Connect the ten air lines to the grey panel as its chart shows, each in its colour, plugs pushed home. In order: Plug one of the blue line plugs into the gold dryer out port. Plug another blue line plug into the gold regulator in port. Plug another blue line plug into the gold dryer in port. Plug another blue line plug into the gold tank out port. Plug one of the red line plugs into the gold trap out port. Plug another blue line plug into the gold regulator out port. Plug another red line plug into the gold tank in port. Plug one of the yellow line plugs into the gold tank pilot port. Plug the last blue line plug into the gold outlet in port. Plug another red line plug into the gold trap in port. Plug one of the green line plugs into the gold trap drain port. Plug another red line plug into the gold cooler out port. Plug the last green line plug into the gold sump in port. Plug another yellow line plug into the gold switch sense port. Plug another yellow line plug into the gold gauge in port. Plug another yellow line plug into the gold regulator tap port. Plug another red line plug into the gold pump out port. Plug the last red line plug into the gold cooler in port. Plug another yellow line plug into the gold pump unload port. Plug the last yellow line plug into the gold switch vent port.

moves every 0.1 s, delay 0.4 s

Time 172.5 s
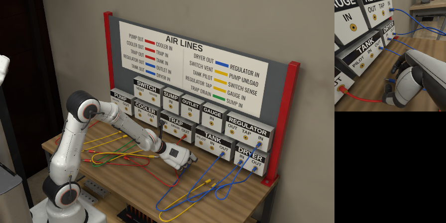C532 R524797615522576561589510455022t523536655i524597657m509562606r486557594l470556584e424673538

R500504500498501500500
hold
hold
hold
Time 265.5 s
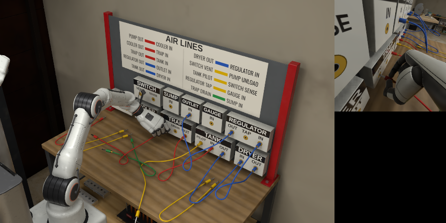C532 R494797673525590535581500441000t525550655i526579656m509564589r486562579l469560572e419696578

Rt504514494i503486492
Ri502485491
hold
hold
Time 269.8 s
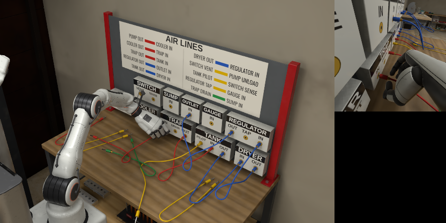C532 R494798673532588536576500434009t524545655i525588657m509562605r486557593l470555585e418697579

Rt500503500i500494500
Rt500504500i501494500
Rt501503499i501496498l500500499
Rt501509496i502491495m500500496r500501496l500501497
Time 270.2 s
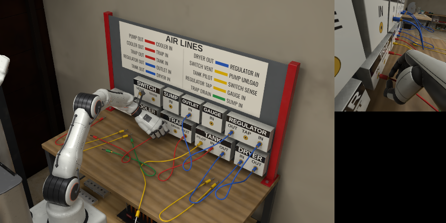C532 R494798673532588536576500434000t524550655i526581657m509562605r486557593l470555585e418697579

Rt502513493i503487492r500500496l501500496
R500499499t501513494m500500495r500500496l501501496
Rm500500495r500500496l501501496
Rr500500496
Rm500500496r500501496l501501497
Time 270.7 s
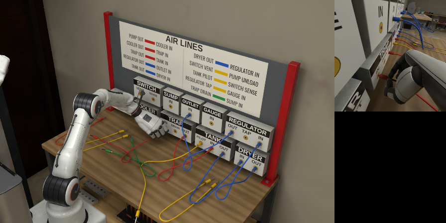C532 R494798673532588536576500434000t524551655i526577658m509562605r486557593l470555584e418697579

Rm500500496r500501496l500501497
hold
R501498501t501514493i500486491m500500496r499501496l500501497
R502498503t501515493i500485491m500501496l500501497
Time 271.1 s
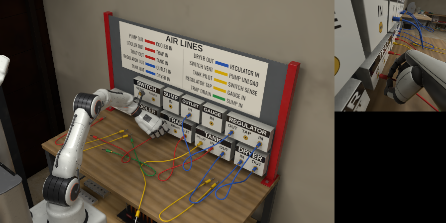C532 R494798673532588536575500434000t525553654i529576657m509562597r486557587l470557578e418697579

R503499504t502515493r499501497
R504499505m500502498r500502498l500501498
R505498507501499500500
R505496509r500502499
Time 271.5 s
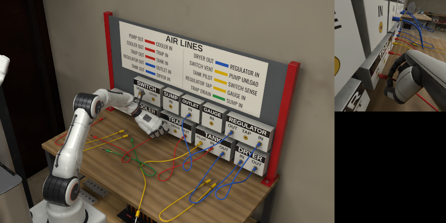C532 R494798673532588536575500434000t525553654i528576657m509562593r486558583l470558575e418697580

R506496509
hold
R505496509
hold
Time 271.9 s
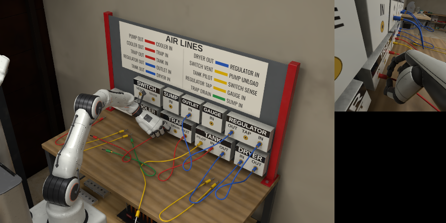C532 R495799673532588536575500433000t526553654i534576657m509564589r486560579l469559572e419699581

hold
R503497504t501513495i496487493m500499501r500500501l500500501
R501498501t500505498i494498496m500498507r500498506l501500504
R501499500t499495500i492509499m500499508r500497512l501497509
Rt500492501i494512499m499498512r500499508l501496510
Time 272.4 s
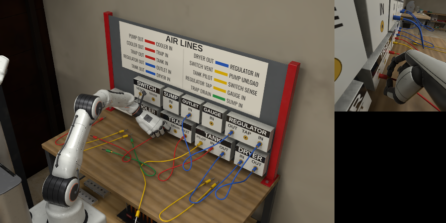C532 R495799673532588536574501433000t526553654i534576657m509564589r486561579l469559572e419699581

Rt500490502i496512500m499499510r500499504l501498507
Rt500495501i499506501m500500503r500500503l501499504
Ri500501500m500501503
Ri500499500r500500503
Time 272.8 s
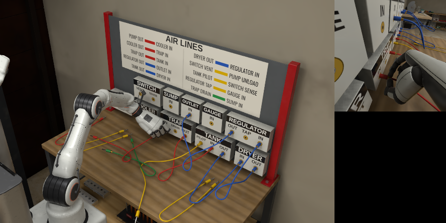C532 R495798674532587537575500434000t524552653i528579656m509562595r486558585l469558576e419698580

R500499498t500501500r500499502
hold
hold
hold
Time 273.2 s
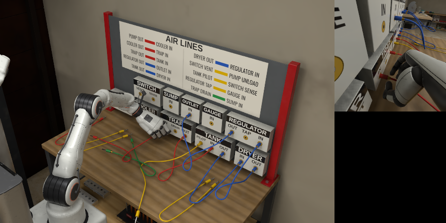C532 R495799674531588537576500435011t524544655i525590657m509562603r486558592l470555584e419698580

R494491492500499501500t499494500i499505500
R488484485500498502500t499491500i499508500
R486480484500495507500
R488483485501492513500
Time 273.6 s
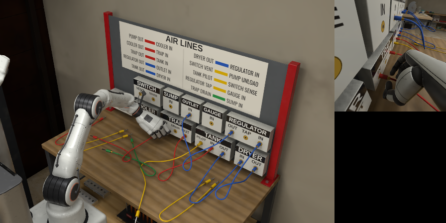C532 R495799674531588537576500435010t524545655i525589656m509562605r486557594l470555585e419698580

R490485487502490515500
R490487489503488515500
R491489491505488515500
R491490491506487514500
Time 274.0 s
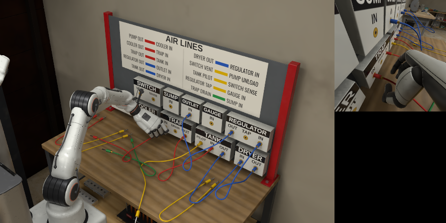C532 R490793669523589538579506439022t523536655i524597656m509562605r486557594l470555585e417691574

R490492491508487512500
R490493492509488510500
R490494493510488508500
R490495495510488507500
